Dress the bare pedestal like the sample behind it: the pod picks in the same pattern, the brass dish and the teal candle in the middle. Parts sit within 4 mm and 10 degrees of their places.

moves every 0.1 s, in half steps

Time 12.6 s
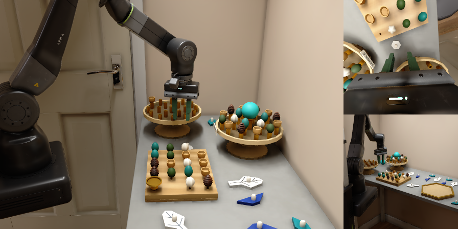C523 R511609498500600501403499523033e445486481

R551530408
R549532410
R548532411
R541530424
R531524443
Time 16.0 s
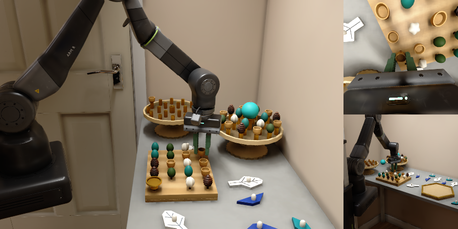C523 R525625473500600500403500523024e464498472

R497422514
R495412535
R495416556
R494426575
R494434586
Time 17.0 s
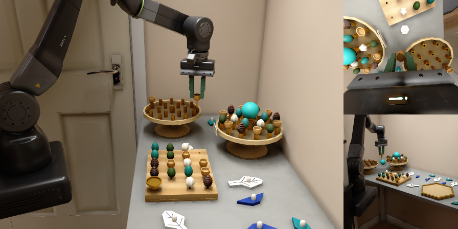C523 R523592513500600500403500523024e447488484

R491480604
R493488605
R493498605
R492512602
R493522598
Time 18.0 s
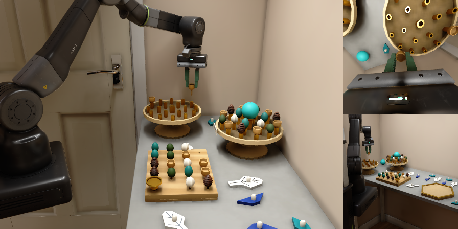C523 R521596554500600500403500523024e449502506

R499498497
hold
hold
hold
R500498494
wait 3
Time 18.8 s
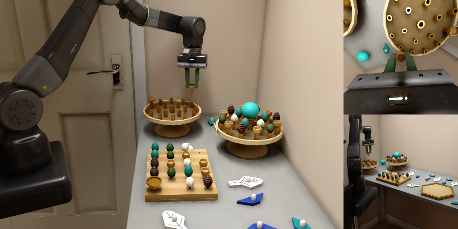C523 R521596553500600500403500523024e449502506

R500518500
R500536500
R500538500
R499528497
R499526497
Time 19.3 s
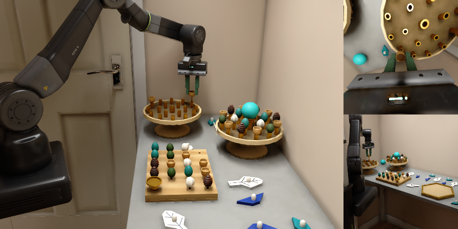C523 R521605553500600500403500523024e451505508

R499524497
R499520497
R499516497
R499510497
hold
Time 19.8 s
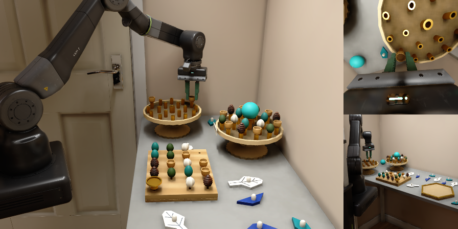C523 R521609553500600500403500523024e452507509

hold
R499498497500500500510
R499498497500500500509
hold
hold
R498496499
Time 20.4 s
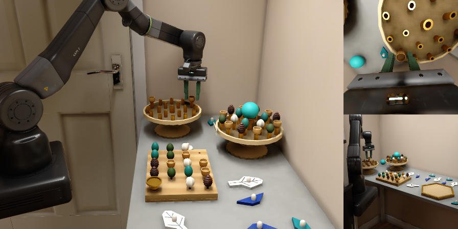C523 R521609553500600500403500523034e452507509

R498482499
R500468496
R500468472
R502480447
R504496420
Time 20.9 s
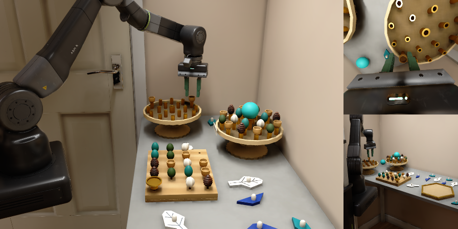C523 R522604546500600500403500523033e451503505

R505504401
R505510388
R505512388
R505516388
R505518390
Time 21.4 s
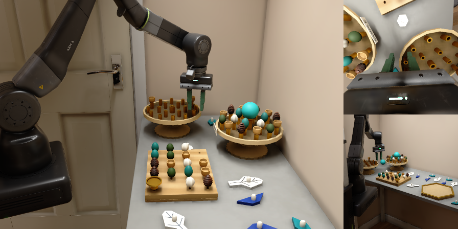C523 R523608517500600500403500523033e452495492

R505518390
R505518390
R505518390
R505518390
R505520390
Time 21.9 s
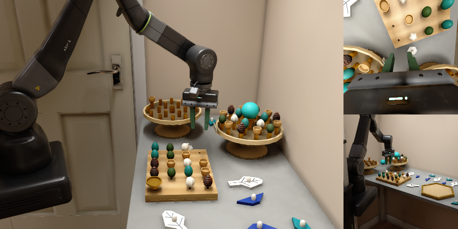C523 R524613487500600501403499523033e456492478

R504520392
R503522394
R503520400
R502516419
R501510444
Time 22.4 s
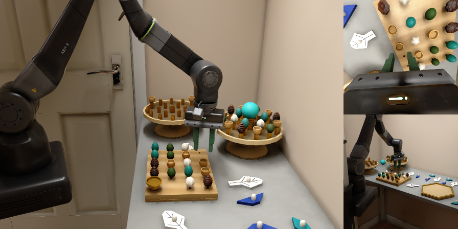C523 R525618463500600501403499523033e460493466

R500506472
hold
hold
hold
hold
hold
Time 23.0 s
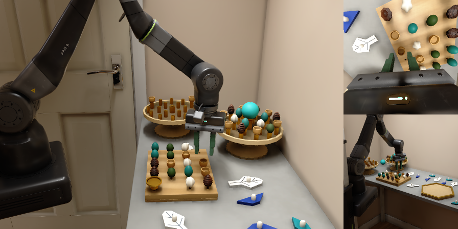C523 R525619460500600500403500523033e461494464

R497498503
hold
hold
hold
R497522501
R497546501
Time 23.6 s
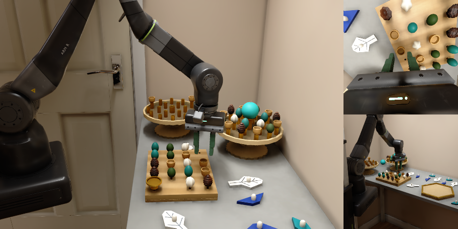C523 R525621460500600500403500523033e462494465

R498550499
R498536499
R498518499
R497506501
hold
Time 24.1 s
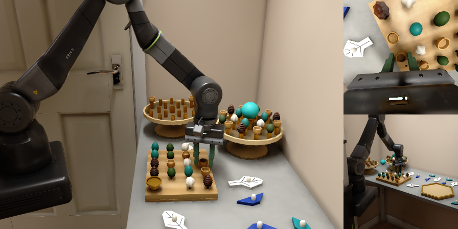C523 R525629460500600500403500523033e467499466

hold
R498498499501500498488
hold
R498498499500500500500
hold
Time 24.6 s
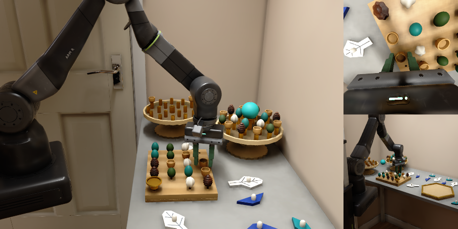C523 R525629460500600500403500523028e467499466

hold
hold
R497494501
R497478501500500500496
R497460501
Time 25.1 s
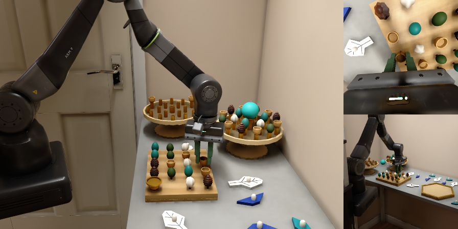C523 R525626460500600500403500523024e466498466

R493438508
R486424520
R471422540
R459430559
R450438573
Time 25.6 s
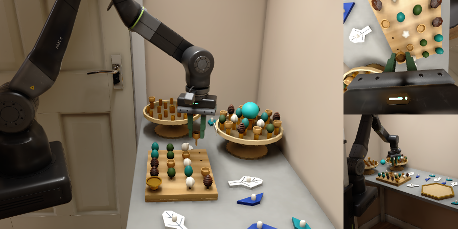C523 R519608470500600500403500523024e452487467

R446446577
R445454579
R444460581
R443466585
R441470584
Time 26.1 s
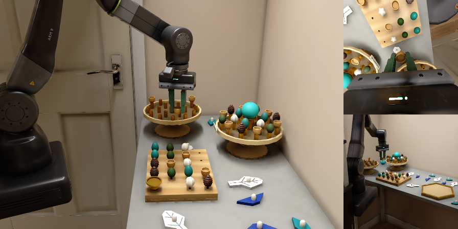C523 R504597493500600500403500523024e436480474

R441474584
R442478587
R439486588
R440492586
R441500584
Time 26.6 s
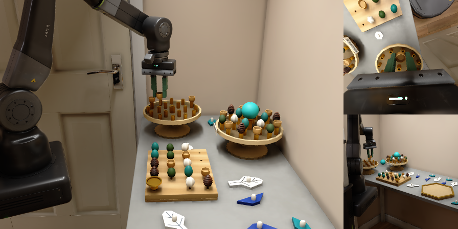C523 R489593517500600500403500523024e426477480

R446510577
R459516561
R473518541
R486512518
hold
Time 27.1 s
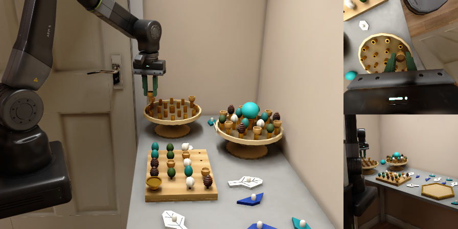C523 R481597529500600500403500523024e423479487

hold
hold
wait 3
R500498496
hold
hold
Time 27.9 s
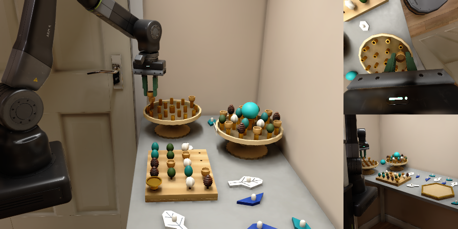C523 R481596528500600500403500523024e423479487

hold
R498520499
R498538499
R500540500
R501532498
R499528497
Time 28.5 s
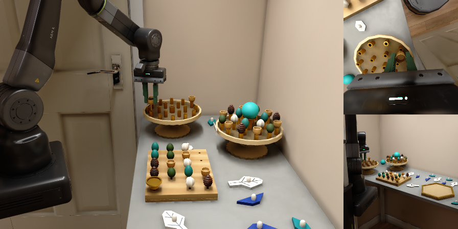C523 R481604529500600500403500523024e427481490

R499526497
R499524497
R499520497
hold
R498502499
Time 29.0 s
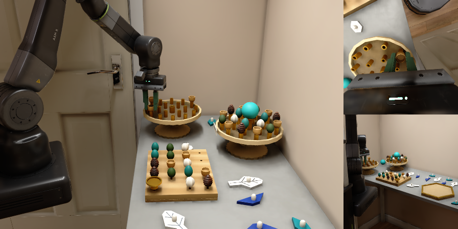C523 R481610528500600500403500523024e429483493

hold
hold
R499498497500500500510
R499498497500500500509
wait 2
R499496497
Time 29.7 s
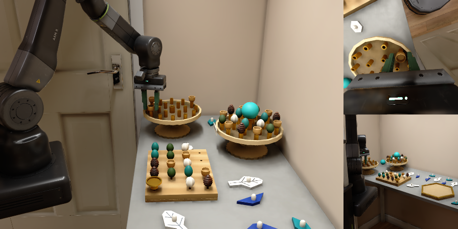C523 R481610528500600500403500523033e429483493

R499478497
R502460494
R511452478
R521454457
R535470432
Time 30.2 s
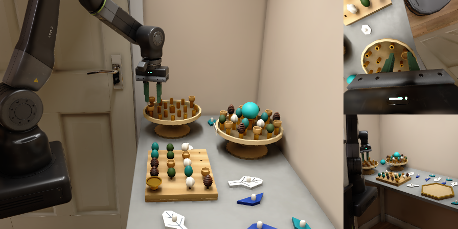C523 R484601524500600500403500523033e426480487

R548488411
R553502403
R554510401
R553518403
R553520405
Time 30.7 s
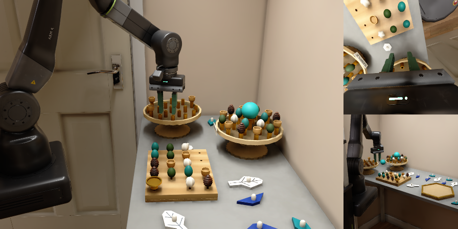C523 R499603497499600501403499523033e434480477

R553522405
R553526405
R553528405
R550528406
R550530406
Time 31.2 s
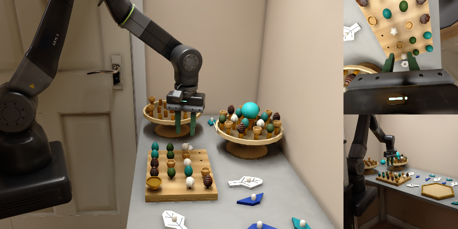C523 R513610471499600501403499523033e447484469

R549532408
R551532410
R546532415
R535526432
R523518453
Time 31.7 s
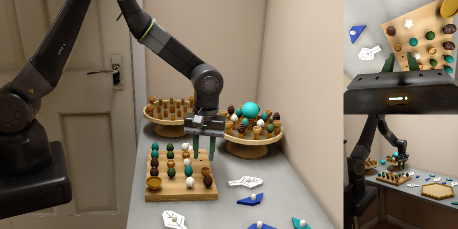C523 R524618450499600501403499523033e461492459

R511508477
hold
hold
hold
hold
hold
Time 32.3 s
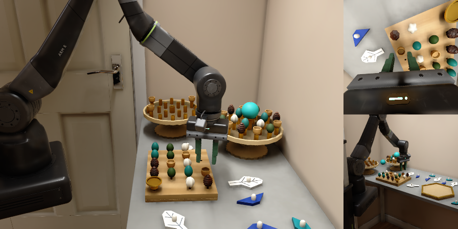C523 R526619447500600500403500523033e462494458

R497498503
hold
hold
hold
R497522501
R497546501
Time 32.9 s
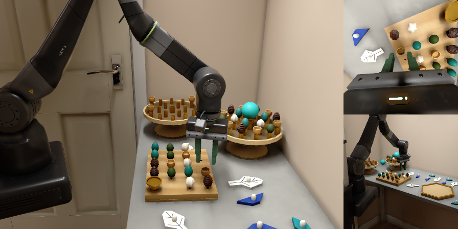C523 R526621448500600500403500523033e463494458

R497550501
R498536499
R498518499
R497506501
hold
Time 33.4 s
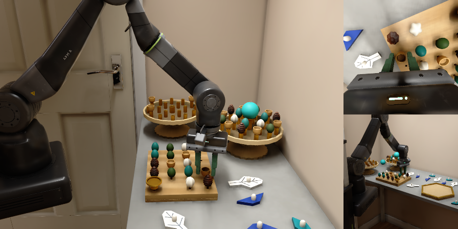C523 R526629448500600500403500523033e468499459

hold
R498498499500500500488
hold
hold
hold
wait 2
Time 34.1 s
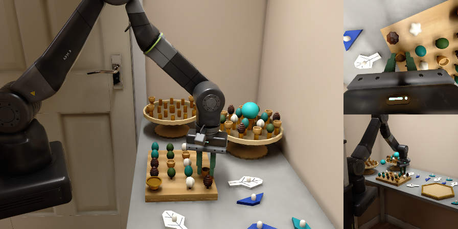C523 R526629448500600500403500523024e468499459

R497494501
R497478501500500500496
R497460501
R498440510
R497426525
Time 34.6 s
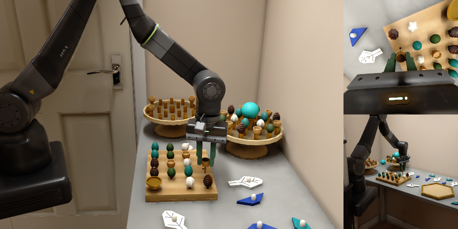C523 R526622448500600500403499523024e464495459

R495424550
R495432573
R493444590
R492452596
R491460598
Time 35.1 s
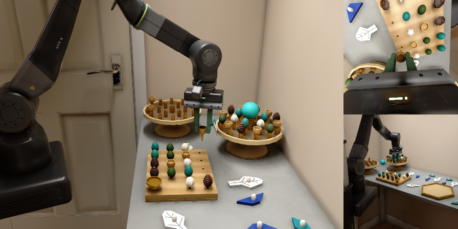C523 R525604471500600500403500523024e453488467

R493464598
R493468600
R492472602
R491476604
R491480604
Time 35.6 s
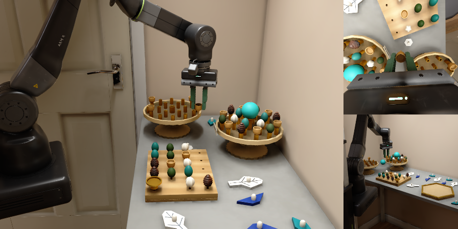C523 R523596498500600500403500523024e448487478

R491486604
R492490602
R493496600
R492502596
R494506575
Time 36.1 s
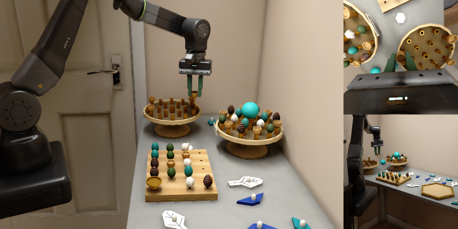C523 R522595525499600500403500523024e448492491

R495508550
R497506523
hold
hold
hold
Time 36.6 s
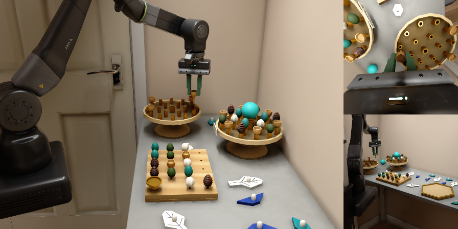C523 R522597530500600500403500523024e448494494

hold
hold
R500498496
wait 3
R498518499
R498538499
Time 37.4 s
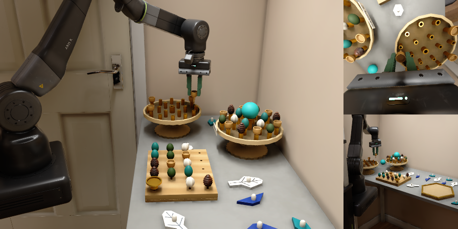C523 R522598530500600500403500523024e449494494

R499542497
R499532497
R499526497501500498500
R498526499
R498524499
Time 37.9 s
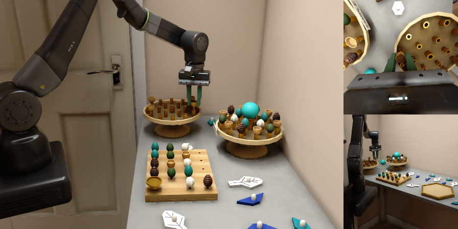C523 R522607530500600500403500523024e452497497

R498520499
R499510497
hold
hold
R498498499
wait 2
R499498497500500500510
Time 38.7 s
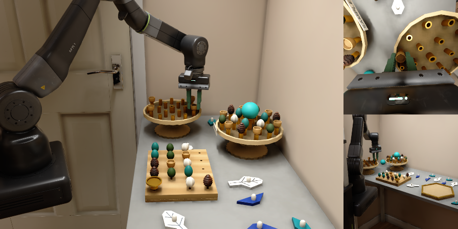C523 R522610530500600500403500523024e453499497

R499498497500500500509
hold
hold
R498488499
R498472499
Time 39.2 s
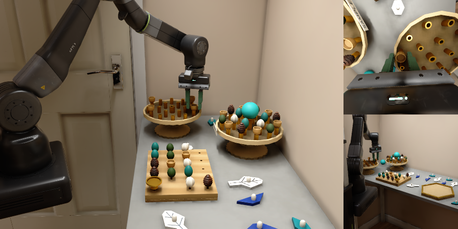C523 R522609530500600500403500523033e452498497

R499462487
R499466463
R502478434
R504492407
R507504391
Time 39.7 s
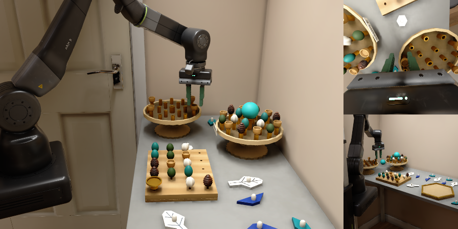C523 R522603517500600500403500523033e450493489

R506510386
R504514387
R504518387
R505520388
R505520388
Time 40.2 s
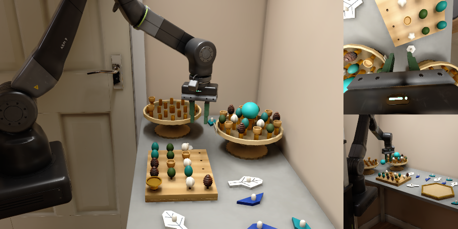C523 R524607487500600501403500523033e453490476

R505522390
R505524390
R505524390
R505524390
R504522392
